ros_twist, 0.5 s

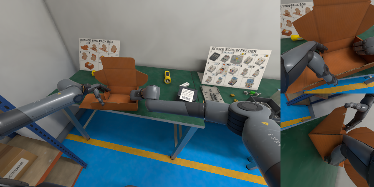R 637 113 830, 66 -1 -75, -6 100 -6, 5, tips 13 36 122, 24 58 123, 6 58 123, -14 59 120. L 568 311 882, 8 -52 -85, -99 -14 0, 96, tips 17 16 120, 29 -107 123, 6 -109 123, -18 -108 120. Base. Head 9 43. Camera 127 12 1353, 73 12 -68, 16 -99 0

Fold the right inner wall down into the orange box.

right_twist: {linear: {x: 0.000, y: 0.000, z: 0.000}, angular: {x: 0.00, y: 0.00, z: 0.00}}
right_gripper: {position: 0.000}
right_thumb: {thumb_x: 0.001, thumb_y: -0.001, thumb_z: 0.000}
right_index: {index_x: 0.000, index_y: -0.002, index_z: -0.001}
right_middle: {middle_x: 0.000, middle_y: -0.002, middle_z: -0.001}
right_ring: {ring_x: 0.000, ring_y: 0.000, ring_z: 0.000}
left_twist: {linear: {x: 0.000, y: 0.000, z: 0.000}, angular: {x: 0.00, y: 0.00, z: 0.00}}
left_gripper: {position: 0.096}
left_thumb: {thumb_x: 0.000, thumb_y: 0.004, thumb_z: -0.002}
left_index: {index_x: 0.000, index_y: -0.005, index_z: -0.004}
left_middle: {middle_x: 0.000, middle_y: -0.005, middle_z: -0.001}
left_ring: {ring_x: 0.000, ring_y: -0.010, ring_z: -0.004}
cmd_vel: {linear: {x: 0.000, y: 0.000}, angular: {z: 0.002}}
head: {pan: 0.00, tilt: 0.00}
